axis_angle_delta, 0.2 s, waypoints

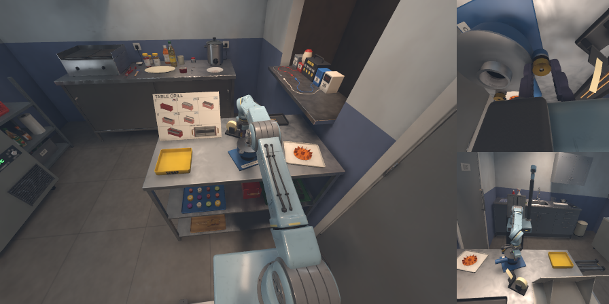R 768 13 984, 0 0 -100, 97 25 0, 25. Base. Head -6 44. Camera 21 176 1581, 71 -7 -70, -10 -100 0

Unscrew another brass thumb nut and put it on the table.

position: 0.4 -0.4 0.0; rotation: 0.00 -0.01 1.00 22.5; gripper: 1.6
base: 0.0 0.0 0.0
